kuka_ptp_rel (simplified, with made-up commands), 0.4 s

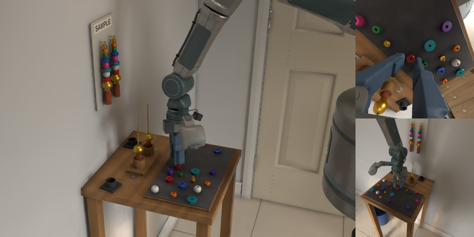R joints -13 66 89 9 28 -43, 585 147 849, -6 6 -100, -74 67 9, 24. Torso joints 364. Base. Camera -44 1178 1609, 47 -76 -45, -85 -53 1

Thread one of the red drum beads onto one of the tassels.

PTP_REL {A1 -0.10, A2 1.62, A3 -0.89, A4 0.24, A5 -0.71, A6 -0.16}
